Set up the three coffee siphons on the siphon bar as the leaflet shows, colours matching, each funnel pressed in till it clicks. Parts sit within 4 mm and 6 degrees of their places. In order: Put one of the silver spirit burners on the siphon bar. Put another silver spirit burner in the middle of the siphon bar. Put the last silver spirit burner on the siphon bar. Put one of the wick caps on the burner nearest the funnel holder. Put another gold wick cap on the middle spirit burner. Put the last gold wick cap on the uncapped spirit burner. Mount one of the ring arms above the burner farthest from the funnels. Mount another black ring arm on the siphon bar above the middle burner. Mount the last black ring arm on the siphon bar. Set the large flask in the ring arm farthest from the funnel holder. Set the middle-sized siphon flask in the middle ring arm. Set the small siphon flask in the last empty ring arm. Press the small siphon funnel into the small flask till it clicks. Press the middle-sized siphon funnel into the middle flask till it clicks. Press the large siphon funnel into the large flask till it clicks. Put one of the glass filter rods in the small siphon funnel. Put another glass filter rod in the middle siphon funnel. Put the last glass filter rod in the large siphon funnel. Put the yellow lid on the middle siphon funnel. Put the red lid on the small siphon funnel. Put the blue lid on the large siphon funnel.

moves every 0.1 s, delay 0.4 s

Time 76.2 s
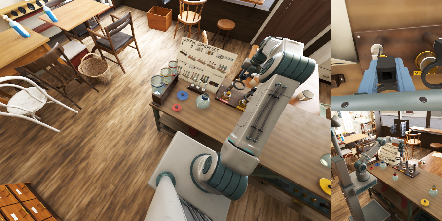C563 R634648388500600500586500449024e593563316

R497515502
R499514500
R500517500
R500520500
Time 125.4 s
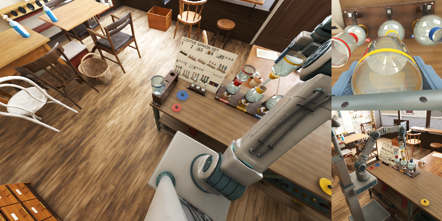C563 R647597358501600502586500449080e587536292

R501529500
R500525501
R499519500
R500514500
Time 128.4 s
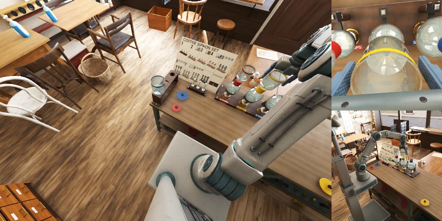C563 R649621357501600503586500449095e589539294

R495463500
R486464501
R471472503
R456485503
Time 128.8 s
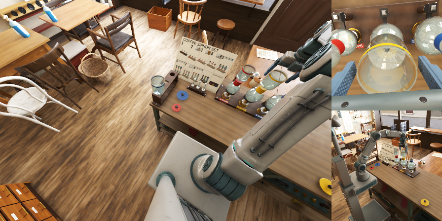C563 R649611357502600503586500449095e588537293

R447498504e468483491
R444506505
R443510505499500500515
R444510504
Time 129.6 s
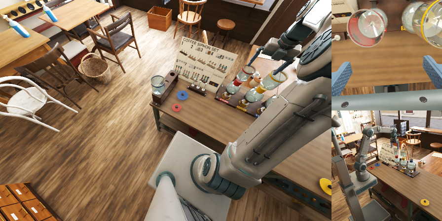C563 R617603360502600502586499449110e571527286

R443510505
R443510505499500501500
R444510505
R444510505
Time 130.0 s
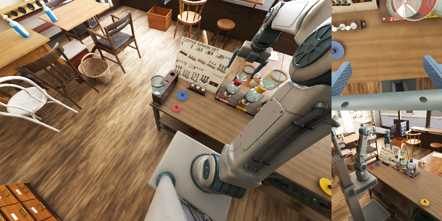C563 R594607362502600502586500448110e563524282

R444511504
R443510504
R443510505
R443510505500500501500
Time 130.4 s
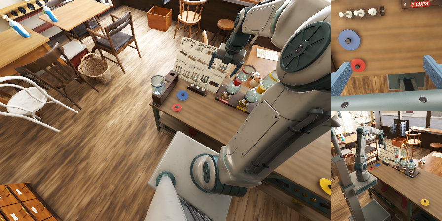C563 R570611364501600501586499448110e556523281

R444511505
R444511504
R443510505
R443510505
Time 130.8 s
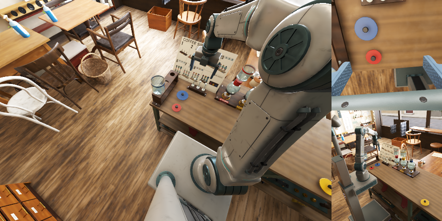C563 R546615365501600501586499448110e550523283

R443510505499500501500
R444510504
R446511504
R448511504
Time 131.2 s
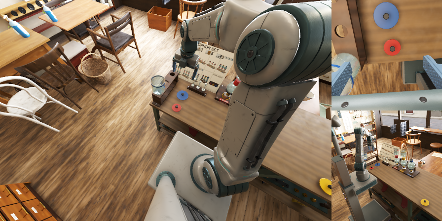C563 R523620367501600501586500448110e543526288

R457511504
R470510503
R484508501
R494504500
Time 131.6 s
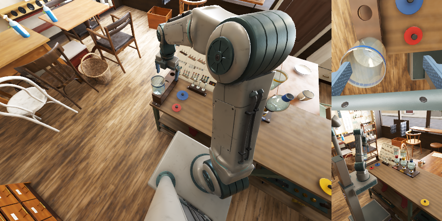C563 R500624369500600499586499448110e534531294

hold
R500499500
hold
hold
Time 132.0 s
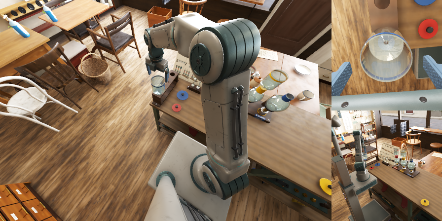C563 R488628370500600499586499448110e527536299

R501510500
R501521499
R501532499
R500535499
R500531500
R500523500
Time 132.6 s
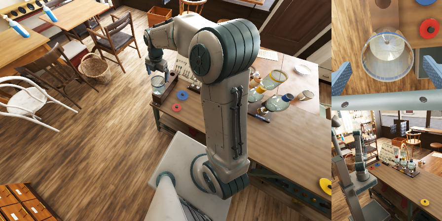C563 R488631370500600500586500448110e526537300

R500512500
hold
hold
R500499500501500500460
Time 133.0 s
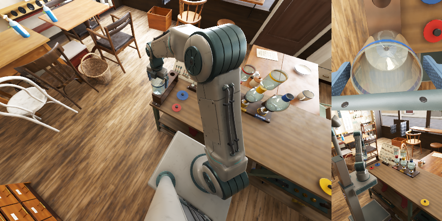C563 R488644370500600500586500448110e525541304

R500499500500500500460
R501499500500500500460
R501500500500500500490
R500499500500500500490
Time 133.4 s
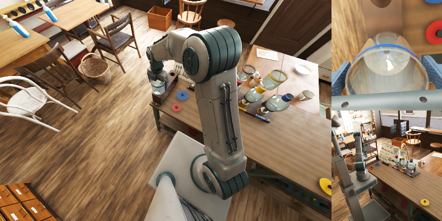C563 R488646370500600500586500448110e524541304

R500499499500500500490
hold
hold
hold
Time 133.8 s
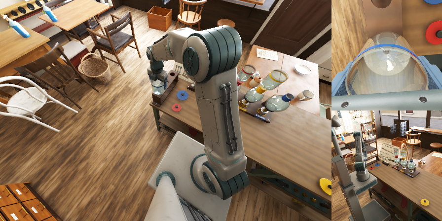C563 R489646370500600500586500448093e524541304

hold
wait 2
R500490500
R500480500
R500469500
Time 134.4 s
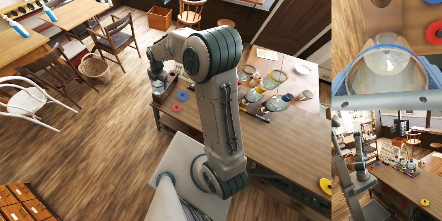C563 R489646370500600500586500448093e524541304

R501464500
R500460500
R501460499
R504460495
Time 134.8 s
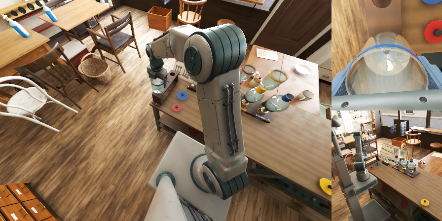C563 R488639370500600500586500448093e526538302

R510461491
R521465481
R532470473
R540475467
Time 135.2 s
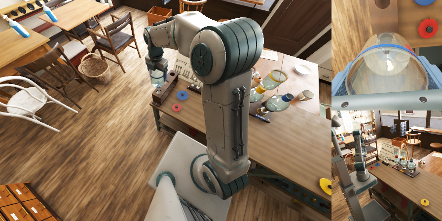C563 R489622369500600500586500448093e528533296

R542479466
R543481468
R544481469
R546480470
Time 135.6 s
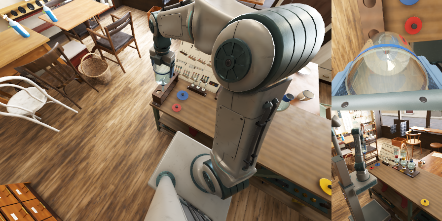C563 R501609359500600501586500448093e536524283

R547480472
R548480474
R548480476
R549480478
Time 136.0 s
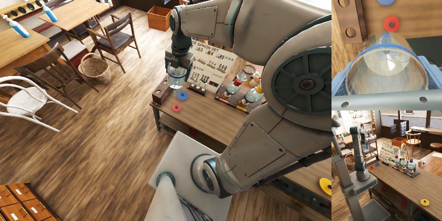C563 R516603348500600501586500448093e543519270

R550480480
R551479482
R551479484500500499500
R552479487
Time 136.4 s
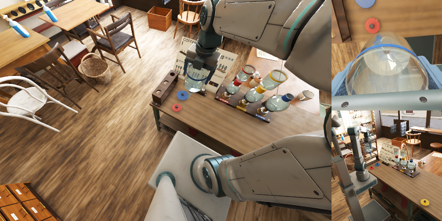C563 R539593336500600501586500448093e550515251

R552479489
R553479492
R553478494
R553479496
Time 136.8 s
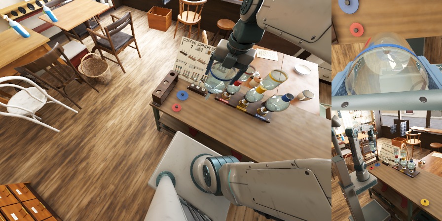C563 R560585329500600501586500449093e552515242

R553479498
R553480501
R553480503
R553480506
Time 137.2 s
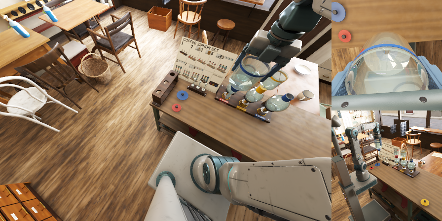C563 R582576326500600501586500449093e553515243

R552479508
R552480510501500499500
R551481512
R551482514500500499500e523515547
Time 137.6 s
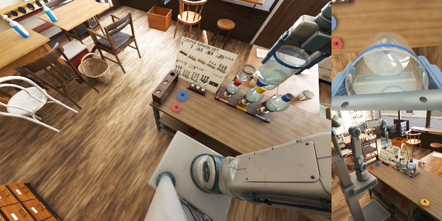C563 R604567328500600501586501449093e556516254

R551484516
R551488520
R552493520
R551504522
